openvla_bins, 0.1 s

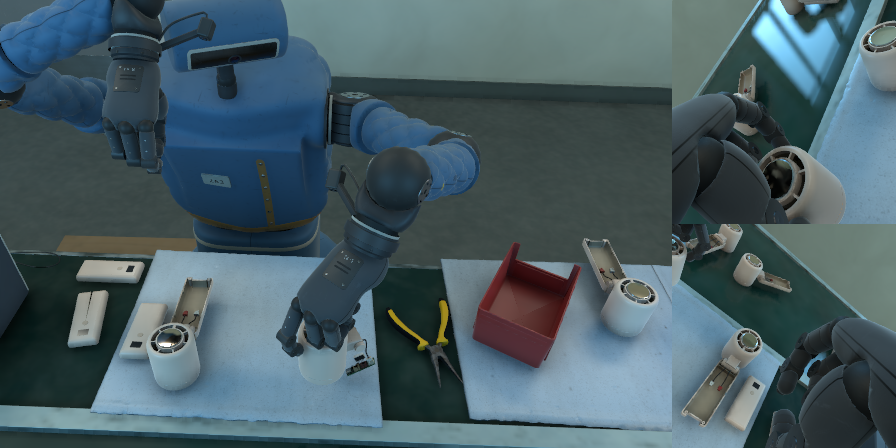R -251 -84 744, -2 76 65, -3 65 -76, 4, tips 17 32 107, 25 61 109, 6 44 75, -13 40 67. L -16 140 670, -2 76 65, 65 -48 59, 36, tips 16 -11 117, 27 -82 118, 6 -45 64, -13 -42 57. Camera 1418, 2 -76 -65

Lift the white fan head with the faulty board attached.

128 128 128 128 128 128 11 128 128 128 128 128 128 128 128 128 128 128 128 127 125 132 128 117 118 56 128 128 128 128 128 128 128 128 128 128 128 128
